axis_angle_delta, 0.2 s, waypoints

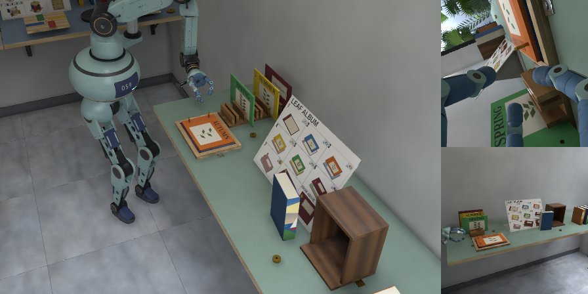R 454 99 78, 80 -55 -22, 31 71 -63, 43, tips 0 -29 147, 25 15 147, -25 15 147. Base. Camera 1644 -1313 1198, -49 63 -61, 79 61 0

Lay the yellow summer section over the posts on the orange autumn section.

position: -0.3 2.0 0.9; rotation: 0.62 -0.75 -0.23 12.9; gripper: 4.2; thumb: 0.0 0.0 0.0; index: 0.0 0.0 0.0; middle: 0.0 0.0 0.0
base: 0.0 0.0 0.0
